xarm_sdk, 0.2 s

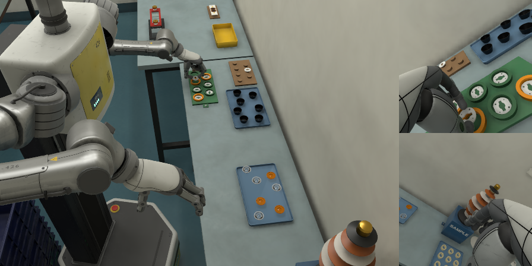R 418 -376 1241, 5 1 -100, 98 18 5, 104, tips 9 -10 133, 25 112 135, 7 113 135, -11 113 131. L 293 585 833, 8 -5 -100, -95 -30 -6, 11, tips 17 -32 122, 18 -70 124, 7 -48 70, -11 -45 62. Base. Camera 577 -823 1920, -14 69 -71, 99 16 -3
right.set_servo_cartesian([418.5, -376.4, 1241.3, 177.0, 0.2, 100.4])
right.set_gripper_position(850)
right.move_thumb(8.8, -10.0, 133.1)
right.move_index(24.9, 112.3, 134.9)
right.move_middle(6.5, 112.7, 135.3)
right.move_ring(-11.4, 113.1, 131.3)
left.set_servo_cartesian([292.8, 584.8, 833.2, -176.8, -4.1, -73.0])
left.set_gripper_position(88)
left.move_thumb(16.7, -32.2, 122.2)
left.move_index(18.4, -69.9, 123.9)
left.move_middle(6.9, -48.4, 69.9)
left.move_ring(-11.2, -45.5, 61.9)
base.move(0.0, 0.0, 0.0)

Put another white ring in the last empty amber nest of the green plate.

right.set_servo_cartesian([418.4, -376.4, 1241.3, 177.0, 0.2, 100.4])
left.set_servo_cartesian([292.6, 584.1, 826.7, -176.8, -4.1, -73.0])
left.set_gripper_position(0)
left.move_thumb(17.6, -38.2, 120.5)
left.move_index(19.0, -64.7, 121.4)
left.move_middle(6.9, -48.5, 69.8)
left.move_ring(-11.2, -44.7, 62.7)
